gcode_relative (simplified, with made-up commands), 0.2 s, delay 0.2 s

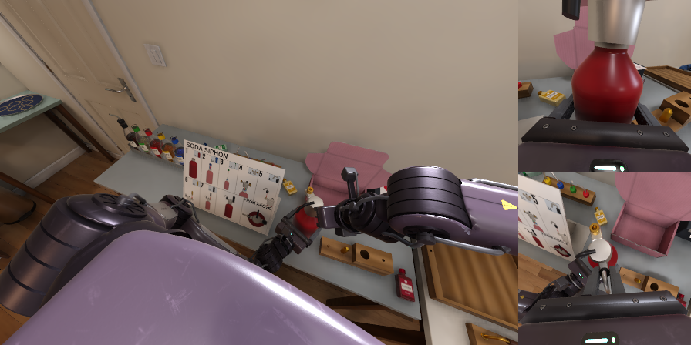R 393 -21 268, 35 26 -90, 59 -81 0, 17. L 435 9 107, 94 -30 -17, -30 -95 0, 93. Base. Camera 120 37 726, 53 31 -79, 49 -87 0

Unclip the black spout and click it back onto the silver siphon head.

T1 G91 G1 X-1.0 Y-0.2 Z-8.8 A0.0 B0.0 C0.0 S0.5
T2 G91 G1 X-0.3 Y-0.1 Z0.2 A0.0 B0.0 C0.0 S83.3
